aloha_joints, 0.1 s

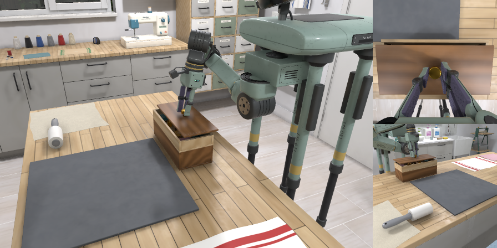R joints 87 105 -45 137 -56 101 60, 497 -51 158, 21 0 -98, 0 -100 0, 27. Torso joints 619. Base. Camera 871 841 585, -35 -82 -45, -92 39 0
[1.514, 1.824, -0.782, 2.389, -0.984, 1.763, 1.053, 0.22, 0.619, 0.000, 0.000, 0.000]

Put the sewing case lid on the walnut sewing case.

[1.505, 1.828, -0.794, 2.380, -0.995, 1.760, 1.051, 0.17, 0.619, 0.000, 0.000, 0.000]
